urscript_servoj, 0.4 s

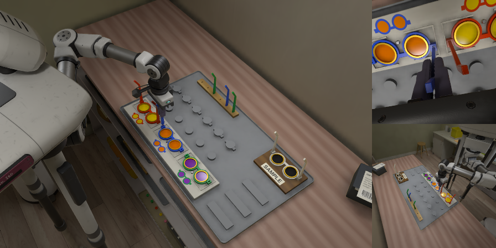R joints -50 98 81 132 78 91 117, 573 -104 112, 0 0 -100, 34 94 0, 5. Torso joints 605. Base. Camera -111 -735 1134, 52 39 -76, 59 -81 -1
servoj([-0.8695, 1.7022, 1.4131, 2.3074, 1.3652, 1.5964, 2.0410])
rq_move(244)
set_torso([0.605])
set_base([0.000, 0.000, 0.0000])

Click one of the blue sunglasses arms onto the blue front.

servoj([-0.8691, 1.6952, 1.4290, 2.3103, 1.3806, 1.5891, 2.0403])
rq_move(255)
